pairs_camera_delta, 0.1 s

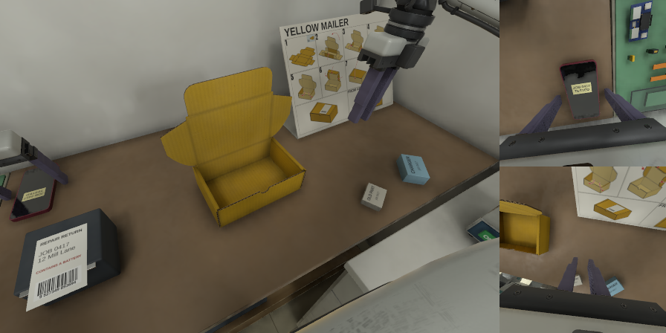R 255 -119 518, -12 72 68, 87 -26 43, 25. L -517 47 536, -11 49 87, -91 30 -28, 107. Base. Camera 439, 0 -68 -73

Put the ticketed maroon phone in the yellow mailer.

R: position x=+0 y=+0 z=+0 | L: position x=+0 y=+0 z=+0 grip=-37 | base forward=+0 left=+0 turn_left=+0.0
